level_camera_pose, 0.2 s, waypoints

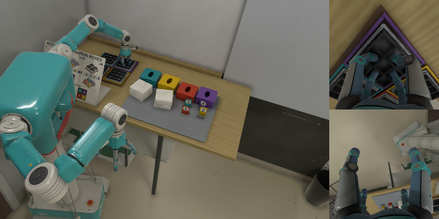R -108 887 638, 0 100 0, -10 0 99, 126, tips 0 -73 124, 73 0 123, 0 73 123, -72 0 123. L -176 1173 1649, 1 100 0, 95 -1 -32, 41, tips 0 27 123, 27 0 124, 0 -27 123, -27 0 124. Base. Camera 2023, 7 70 71, 100 -9 0
R473722410500600500490500599126t500500500i500500500m500500500r500500500 L456793662501600500595499468041t500500500i500500500m500500500r500500500 B500500500

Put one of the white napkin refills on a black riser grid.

Rm500499500 L456793662501600500595499468047t500503500i503500500m500497500r497500500
